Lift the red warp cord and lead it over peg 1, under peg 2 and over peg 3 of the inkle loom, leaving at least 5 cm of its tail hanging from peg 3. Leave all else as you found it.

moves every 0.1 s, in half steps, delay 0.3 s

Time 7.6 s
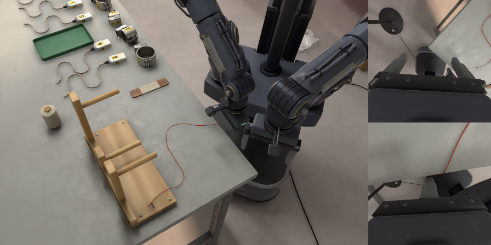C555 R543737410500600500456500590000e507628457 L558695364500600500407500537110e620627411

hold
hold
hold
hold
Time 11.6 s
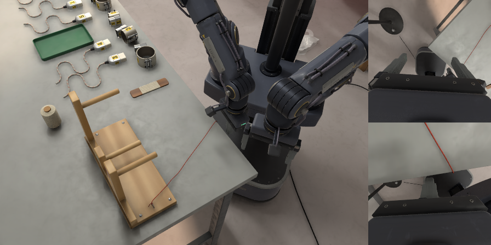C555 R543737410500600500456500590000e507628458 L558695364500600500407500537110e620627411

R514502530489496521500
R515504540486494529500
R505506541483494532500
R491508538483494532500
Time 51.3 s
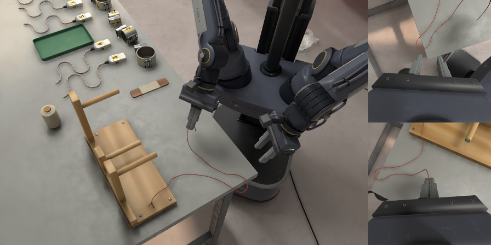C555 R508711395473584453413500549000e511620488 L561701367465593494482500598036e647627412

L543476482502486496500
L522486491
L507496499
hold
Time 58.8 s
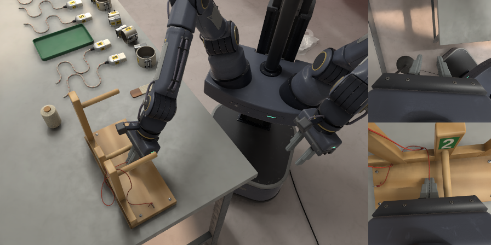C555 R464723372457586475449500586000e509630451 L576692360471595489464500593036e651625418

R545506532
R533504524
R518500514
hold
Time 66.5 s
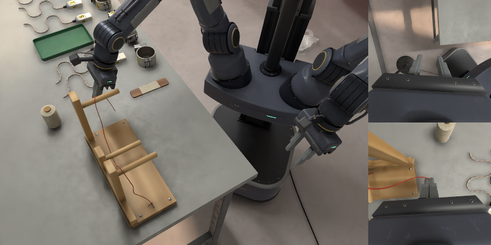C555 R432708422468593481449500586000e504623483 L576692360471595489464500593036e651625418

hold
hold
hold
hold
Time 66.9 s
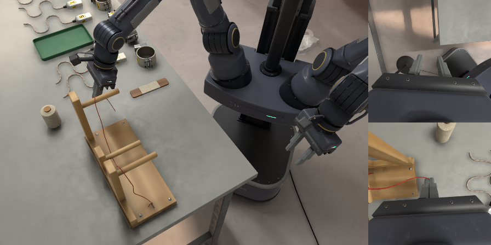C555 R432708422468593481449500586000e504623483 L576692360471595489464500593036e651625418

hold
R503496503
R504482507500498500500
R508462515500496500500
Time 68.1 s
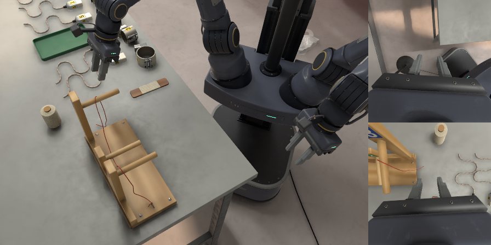C555 R439683431469592477440500580036e512621503 L576692360471595489464500593036e651625418

R570464523496472504500
R547478517497482503500
R526490508500490500500
hold
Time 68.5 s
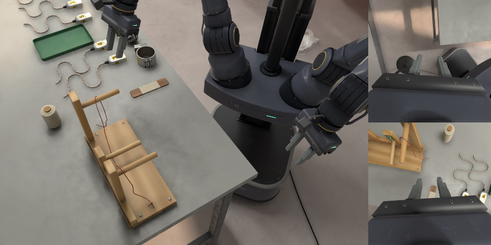C555 R454670438472590468424500566036e518624521 L576692360471595489465500593036e651625418

R503498500
hold
hold
hold
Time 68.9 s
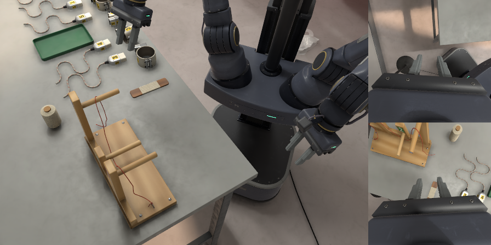C555 R459668439473590466420499561036e519625523 L576692360471595489464500593036e651625418

hold
hold
hold
hold
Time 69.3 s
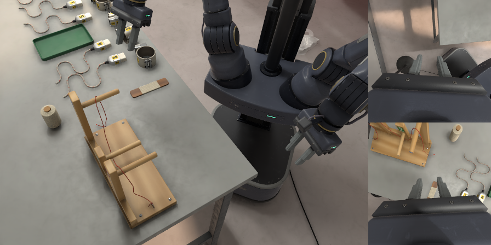C555 R459668439473590466420500561036e519625523 L576692360471595489464500593036e651625418

hold
hold
hold
hold
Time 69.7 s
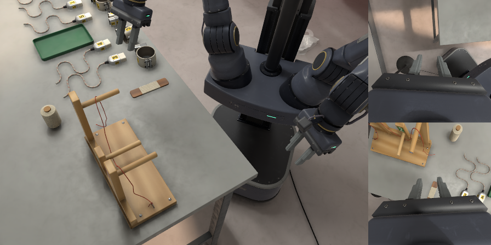C555 R459668439473590466421500561036e519625523 L576692360471595489464500593036e651625418

hold
hold
hold
hold
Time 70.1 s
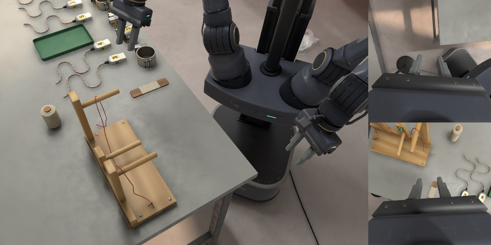C555 R459668439473590466421500561036e519625523 L576692360471595489464500593036e651625418

done
